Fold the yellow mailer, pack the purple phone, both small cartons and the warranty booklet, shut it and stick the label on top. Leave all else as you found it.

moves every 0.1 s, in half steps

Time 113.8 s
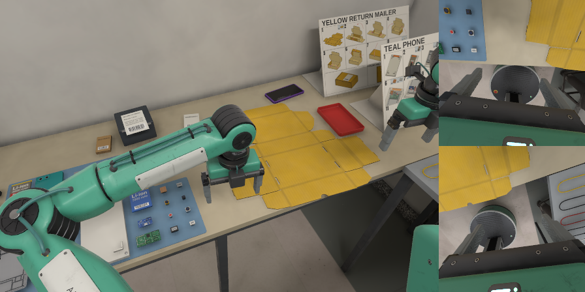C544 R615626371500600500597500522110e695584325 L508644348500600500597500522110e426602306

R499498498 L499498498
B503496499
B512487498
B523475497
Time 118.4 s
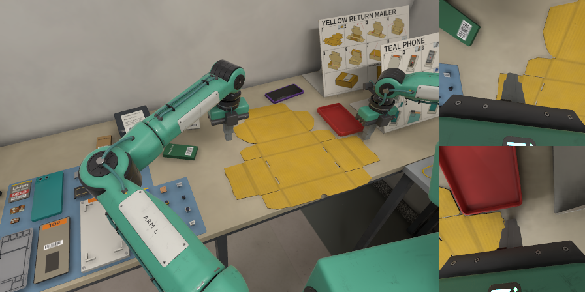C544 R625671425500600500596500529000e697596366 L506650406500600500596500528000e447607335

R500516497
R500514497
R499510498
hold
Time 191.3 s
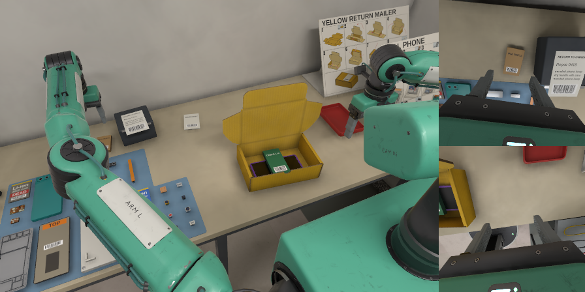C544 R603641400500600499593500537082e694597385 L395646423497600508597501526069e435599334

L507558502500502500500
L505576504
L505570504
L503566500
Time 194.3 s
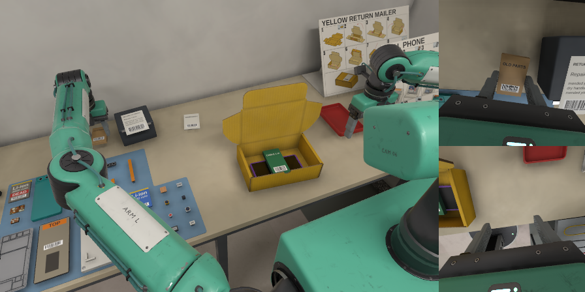C544 R603641400500600500593500537082e694597385 L396657424498600509597500525050e432605333

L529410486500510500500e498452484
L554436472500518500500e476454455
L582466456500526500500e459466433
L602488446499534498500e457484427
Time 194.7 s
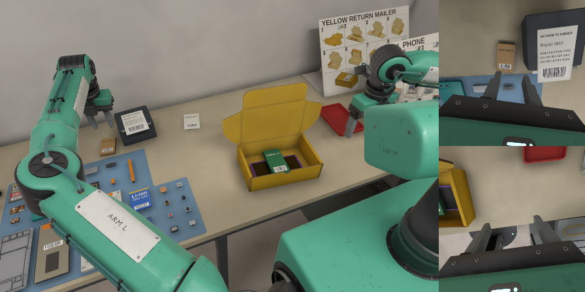C544 R603641400500600499593500537082e694597385 L408646418498600509599501510040e428596323

L577500459499526498500e474494452
L532500483
hold
L500500500500500500512
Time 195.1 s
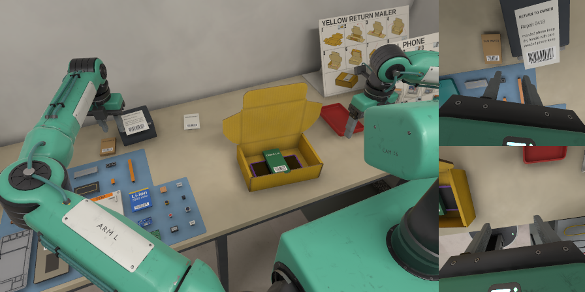C544 R603641400500600499593500537082e694597385 L415646415499600509600500502042e424595317

L483502500500494500500
L458506504500482500513
L439512509502474499500
L433514511502474499500
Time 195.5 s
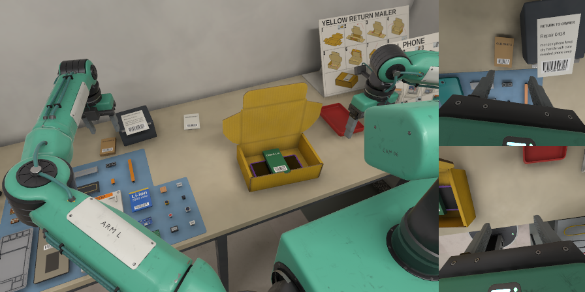C544 R603641400500600500593500537082e694597385 L406648416499600509599500515064e425596319

L450510507500480500500
hold
hold
L500496497
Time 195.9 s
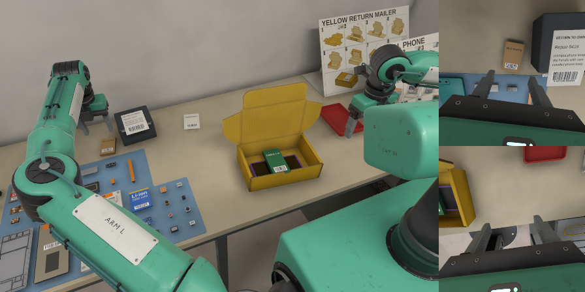C544 R603641400500600500593500537082e694597385 L401649417498600508598500522064e426598322

hold
hold
L502520499
L500556497e497522502
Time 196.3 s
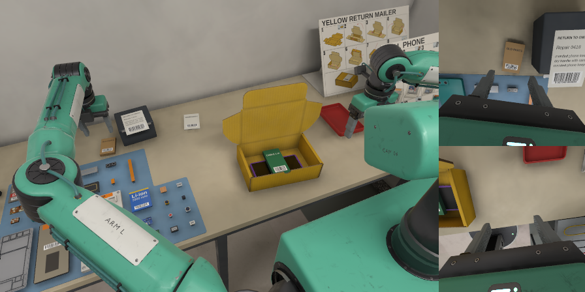C544 R603641400500600500593500537082e694597385 L401652417498600508598500521064e426599322

L499582496e494532502
L499584496e494538502
L499570496e496534505
L500554497
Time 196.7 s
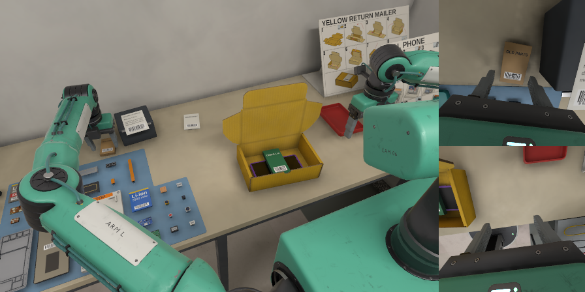C544 R603641400500600499593500537082e694597385 L401669416498600508598500521064e424605321

L502534499
L502512499
hold
L500496497500500500488
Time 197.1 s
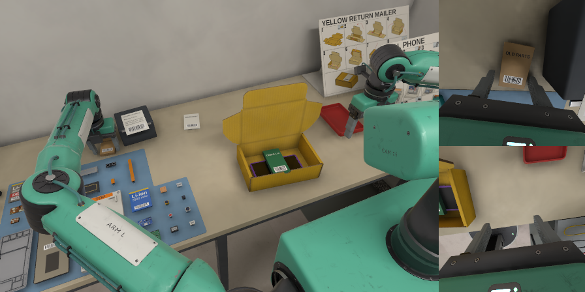C544 R603641400500600500593500537082e694597385 L401672416498600508598500521061e424607322

L502498499
hold
hold
L503498498500500500487
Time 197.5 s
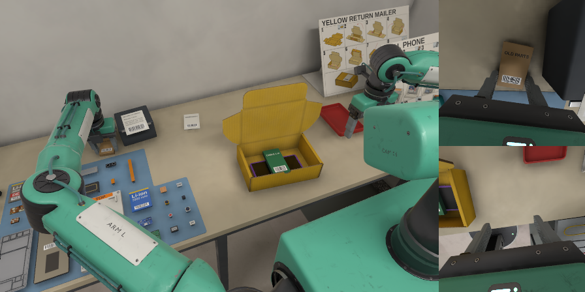C544 R603641400500600499593500537082e694597385 L401672417498600508598500521049e424607322

hold
hold
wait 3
L502468499
L502436499
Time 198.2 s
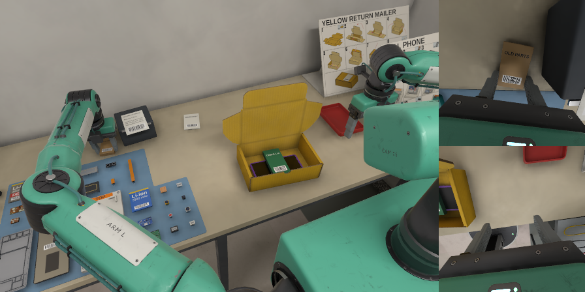C544 R603641400500600499593500537082e694597385 L401670417498600508598500521049e424607322

L503406498
L508400494500502500500e511454502
L526410488500508500500
L549434478500516500500
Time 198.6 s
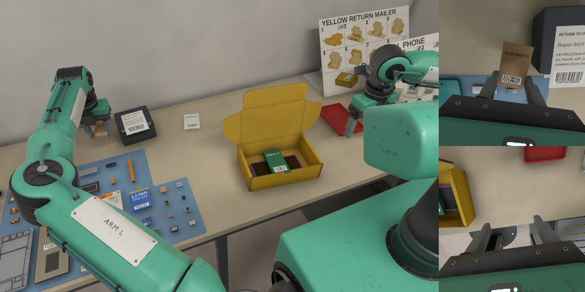C544 R603641400500600500593500537082e694597385 L402653416498600508598500520049e425598320

L579464465500528500500
L602486456500536500500
L616498451499540498500e481492454
L620498450499542498500e485494464
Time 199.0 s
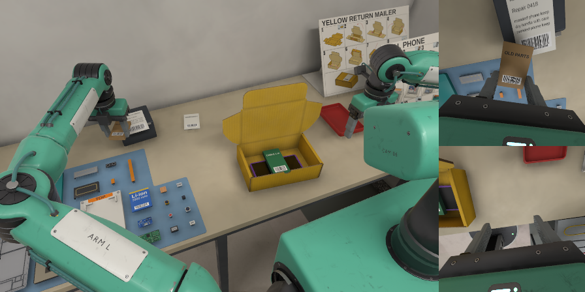C544 R603641400500600499593500537082e694597385 L423647408500600509600501496049e421594310

L620500450499542498500e490496473
L620500450499542498500e493498480
L620500450499542498500e497496490
L620500450499542498500e500494497
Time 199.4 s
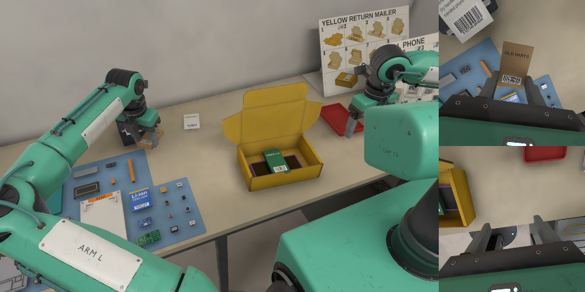C544 R603641400500600499593500537082e694597385 L448647398502600508594501466049e419593304

L620500450499542498500e504494505
L621500451499542498500e507494512
L621500451499540498500e510492520
L620500450499542498500e514488525
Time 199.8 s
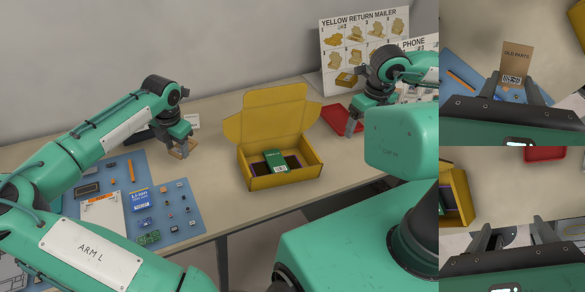C544 R603641400500600499593500537082e694597386 L472647388505600507580500440049e420591306

L620500450499542498500
L621502451499542498500
L620502460500540500500
L620500473500538500500e539484566
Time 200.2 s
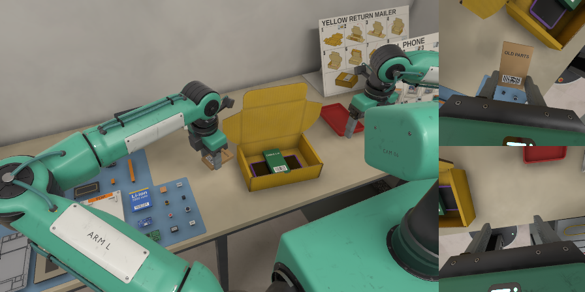C544 R603641400500600499593500537082e694597386 L497647378506600505559500419049e424589314

L617500492499536498500e553482577
L614500512499532498500e562486586
L612500533500530497500e574492592
L611500551502526499500e584496595
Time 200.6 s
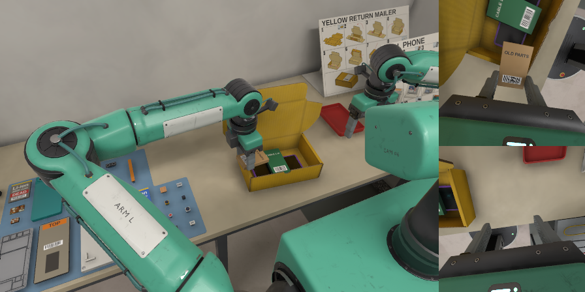C544 R603641400500600500593500537082e694597386 L521647380508600503538500408049e437585331

L609500561502524499500e591504591
L600500560502522499500e589510581
L564500539502516499500e556506548
hold
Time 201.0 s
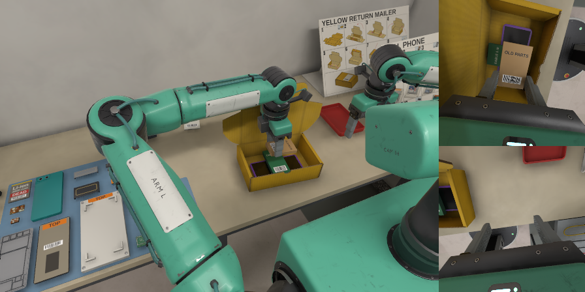C544 R603641400500600499593500537082e694597386 L540648392508600501524500403049e454585347

hold
hold
hold
L502498499
